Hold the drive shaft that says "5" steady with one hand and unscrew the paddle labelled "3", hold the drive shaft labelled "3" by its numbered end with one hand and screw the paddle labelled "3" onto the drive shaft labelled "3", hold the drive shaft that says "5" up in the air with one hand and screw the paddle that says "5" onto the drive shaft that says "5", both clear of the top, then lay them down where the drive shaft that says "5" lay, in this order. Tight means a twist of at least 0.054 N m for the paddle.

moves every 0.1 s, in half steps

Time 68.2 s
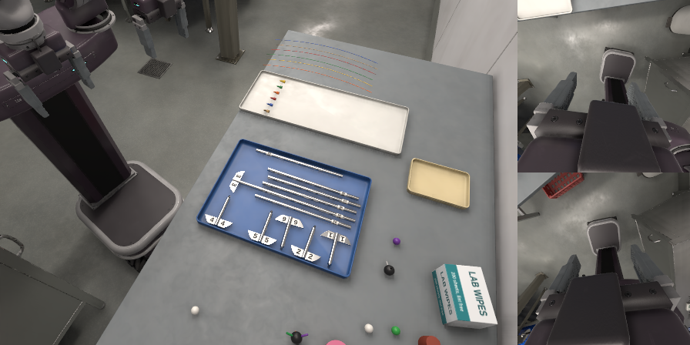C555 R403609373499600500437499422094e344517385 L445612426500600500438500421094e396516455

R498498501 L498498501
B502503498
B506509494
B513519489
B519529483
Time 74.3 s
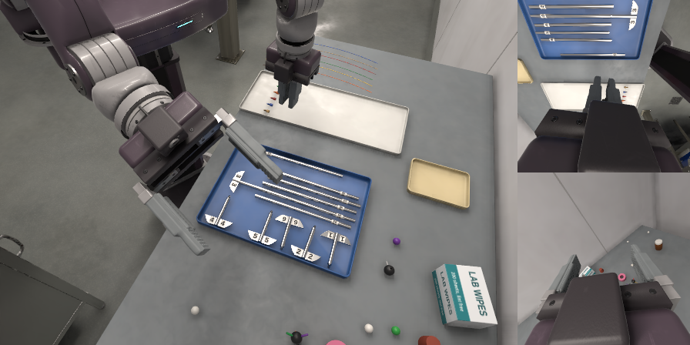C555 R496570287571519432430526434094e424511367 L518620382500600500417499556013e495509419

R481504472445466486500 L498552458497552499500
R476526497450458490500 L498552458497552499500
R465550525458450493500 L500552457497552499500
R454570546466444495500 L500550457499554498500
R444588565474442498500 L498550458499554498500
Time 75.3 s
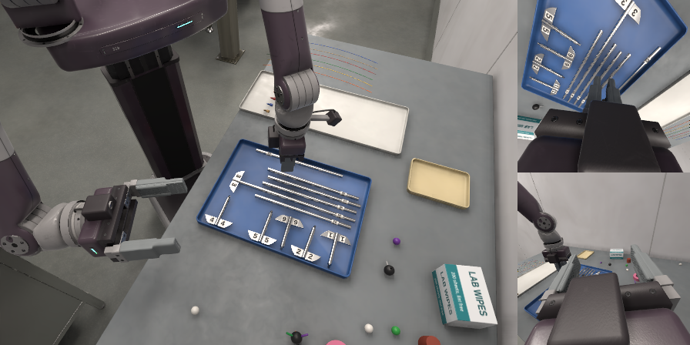C555 R472603306599491507506490401094e405551338 L518647360500600501494499600013e498539399

R407598594504454512500 L500556466498544501500
R407594594506458512500 L502556470498540501500
R415584584506462512500 L501552475497534499500
R427568572506468511500 L502546481497526499500
R446548553502476508500 L502532487497518499500
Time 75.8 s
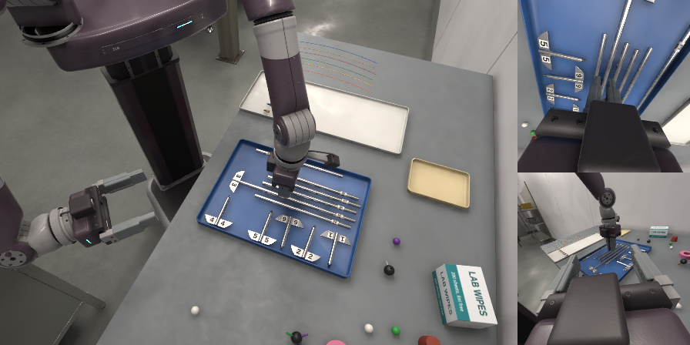C555 R447628330590498543543498410094e393567335 L518663351500600501532499595013e499555393

R466530538501484506500 L501520493497512499500
R484514522502490504500 L501508497
R494504510
hold
L501498502
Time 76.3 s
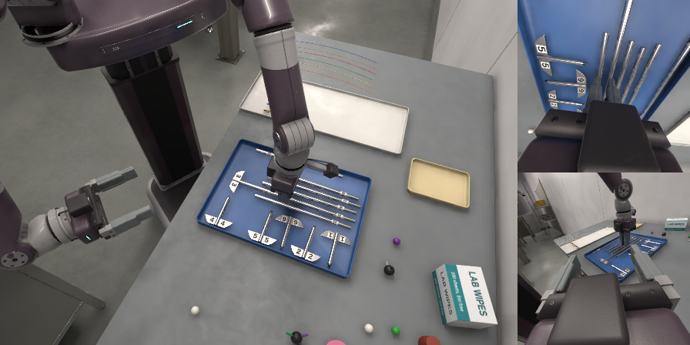C555 R442632334587500550550500413094e392570335 L518666350500600500537500593013e499558393

hold
hold
R501496506
L500496504
hold
hold
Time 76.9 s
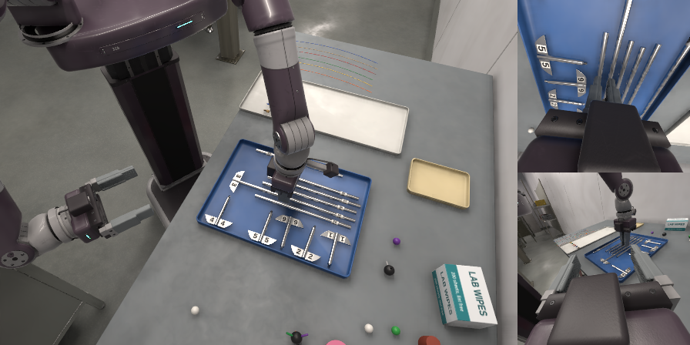C555 R442632335586500550550500414094e392570335 L518666350500600500537500593013e499558393

hold
L503500505
L505502509
L508506512
L508510512501498502500
L508514512
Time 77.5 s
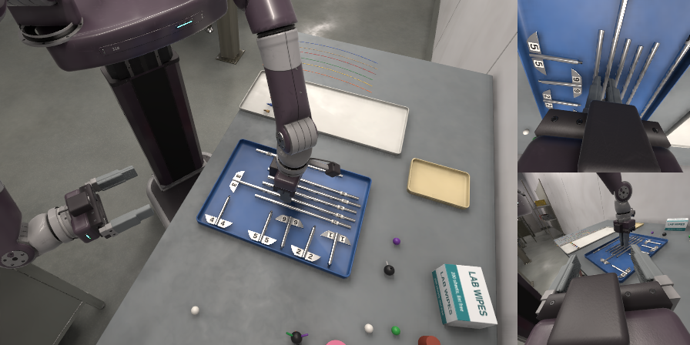C555 R442632335586500550550500414094e392570335 L520668351499600500536500593013e500559393

L507516510
L505518509
L501518506
L499516503
L499514503
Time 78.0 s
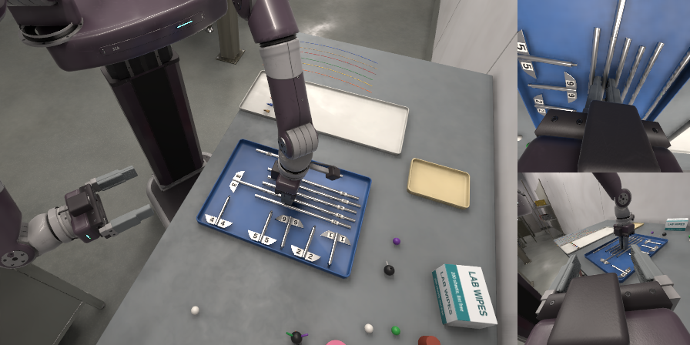C555 R442632335586500550550500414094e392570335 L520673352499600500536500593013e501563394

L499510503
L501504502
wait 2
L500502504
hold
L500504504
L500506504
